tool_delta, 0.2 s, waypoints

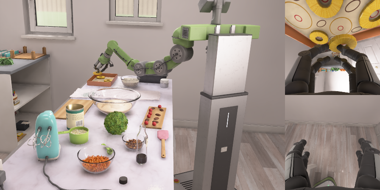R 613 369 2425, 0 71 71, 100 0 0, 126, tips 18 -74 147, 18 74 147, -18 74 147, -18 -74 147. L -325 523 2264, -47 81 35, -60 0 -80, 17, tips 18 17 146, 18 -16 146, -18 -13 145, -18 12 145. Base. Camera 1519, 1 30 95, 100 -3 0

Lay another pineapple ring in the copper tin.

R500500500 L511500512500500500485t500498499i500503499m500500500r500501500 B500500500
